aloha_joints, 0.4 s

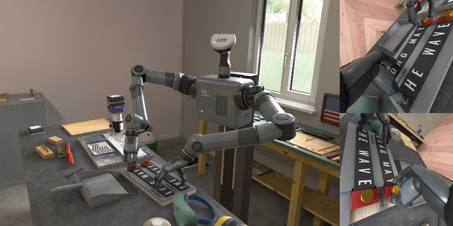R joints 89 79 -120 120 42 -17 54, 535 -179 50, 0 0 -100, 78 63 0, 34, tips 17 21 123, 26 72 124, 6 72 124, -13 40 67. L joints 57 62 -68 101 -115 41 -160, 544 79 44, 3 -1 -100, -80 61 -3, 96, tips 17 10 122, 29 -106 123, 6 -107 124, -18 -107 121. Torso joints 725. Base. Camera 1368 846 674, -70 -66 -27, -69 73 1
[0.993, 1.086, -1.190, 1.765, -2.004, 0.722, -2.797, 1.00, 0.017, 0.010, 0.122, 0.029, -0.106, 0.123, 0.006, -0.107, 0.124, -0.018, -0.107, 0.121, 1.552, 1.371, -2.098, 2.103, 0.734, -0.304, 0.948, 0.35, 0.017, 0.021, 0.123, 0.026, 0.072, 0.124, 0.006, 0.072, 0.124, -0.013, 0.040, 0.067, 0.725, 0.000, 0.000, 0.000]

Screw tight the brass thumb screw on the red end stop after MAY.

[0.995, 1.074, -1.200, 1.745, -1.988, 0.735, -2.813, 1.00, 0.017, 0.009, 0.122, 0.029, -0.106, 0.123, 0.006, -0.106, 0.125, -0.018, -0.107, 0.121, 1.600, 1.353, -2.148, 2.084, 0.808, -0.251, 0.866, 0.35, 0.017, 0.021, 0.123, 0.025, 0.072, 0.124, 0.006, 0.072, 0.124, -0.013, 0.041, 0.066, 0.725, 0.000, 0.000, 0.000]
